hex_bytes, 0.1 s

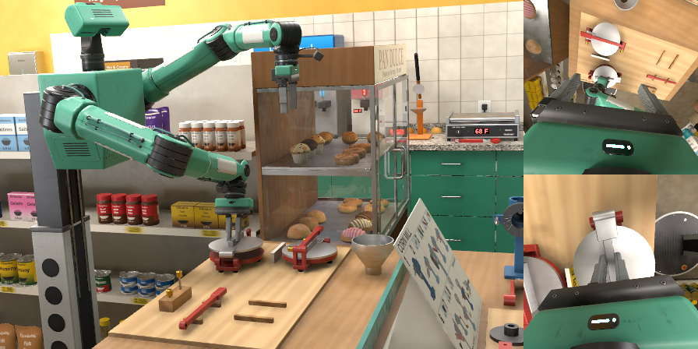R -115 557 1991, -7 94 -34, -97 1 23, 16. L 71 164 1959, 0 100 0, -25 0 -97, 110. Camera 651, -1 18 98, 100 5 0

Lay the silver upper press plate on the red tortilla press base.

7EB801828800800800FFF800800800800800800000
